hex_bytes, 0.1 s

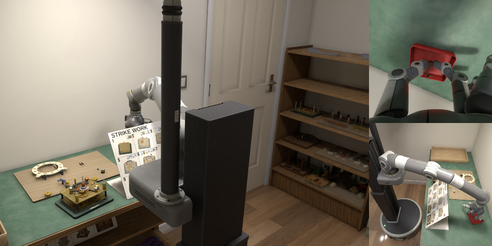R -257 789 1803, -4 99 10, -37 8 -93, 9, tips 0 -17 176, 30 126 155, 0 15 178, -30 123 159. Base. Camera 842, 1 35 94, 100 -3 0

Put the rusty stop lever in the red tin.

80880984B800800800FFF800800800800800800800800800800800800800800800
